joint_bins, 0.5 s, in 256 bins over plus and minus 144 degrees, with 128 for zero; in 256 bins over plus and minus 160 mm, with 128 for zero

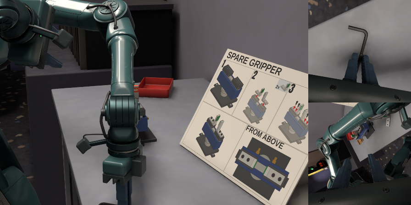R joints 114 76 -102 125 -34 53 -144, 349 -132 346, 1 86 -50, 1 -50 -86, 36. L joints 89 -11 -123 63 -74 60 -112, 462 -86 12, 0 0 -100, 3 100 0, 10. Torso joints 405. Base. Camera 789 -929 541, -28 91 -31, 96 30 0

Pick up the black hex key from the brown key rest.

128 128 128 128 128 128 128 83 130 129 129 130 128 128 129 0 128 128 128 128
